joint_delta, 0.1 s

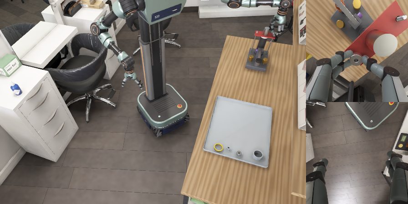R joints -49 31 119 22 -68 -34, 159 -338 816, 0 0 -100, 64 77 0, 126, tips 0 -75 146, 12 74 147, -12 74 147. L joints 48 50 42 -148 99 136, 492 679 1073, 0 0 -100, -99 16 0, 18, tips 0 18 145, 12 -17 146, -12 -18 147. Torso joints 850. Base. Camera 1374 -766 2129, -58 28 -77, 50 86 -6

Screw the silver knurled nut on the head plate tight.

Rt500500500i500500500m500500500 L496500505499499223485t500491497i500507498m500506498 B500500500
